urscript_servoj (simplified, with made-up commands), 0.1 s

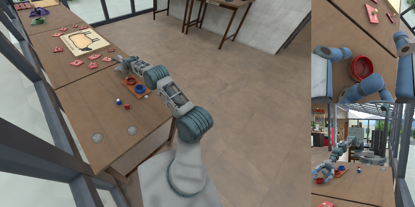R joints 26 -48 67 46 4 15 92, 904 177 31, 76 22 -62, 28 -96 0, 75, tips 0 -47 158, 93 0 158, 0 47 157, 24 0 98. Torso joints 487. Base. Camera 12 143 652, 59 -16 -79, -26 -96 0
servoj([0.4507, -0.8299, 1.1622, 0.8050, 0.0774, 0.2697, 1.6080])
rq_move(135)
set_thumb([0.000, -0.047, 0.158])
set_index([0.093, 0.000, 0.158])
set_middle([0.000, 0.047, 0.157])
set_ring([0.024, 0.000, 0.098])
set_torso([0.487])
set_base([0.000, 0.000, 0.0000])

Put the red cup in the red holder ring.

rq_move(143)
set_thumb([0.000, -0.040, 0.158])
set_middle([0.000, 0.041, 0.157])
set_ring([0.023, 0.000, 0.099])
set_base([0.000, 0.000, 0.0005])
